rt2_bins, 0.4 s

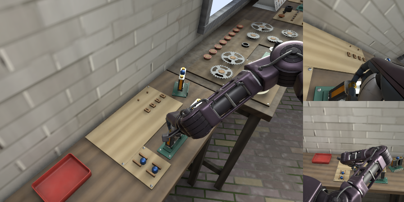R 543 -88 956, 5 -2 -100, 91 -42 6, 3, tips 14 28 90, 16 49 92, 5 37 53, -9 36 47, -18 35 42. Base. Camera 263 254 1536, 53 -47 -70, -66 -75 1

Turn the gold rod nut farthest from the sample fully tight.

0 128 128 128 127 127 92 255 128 128 128 128 128 128 128 128 128 128 128 128 128 128 128 128 128 128
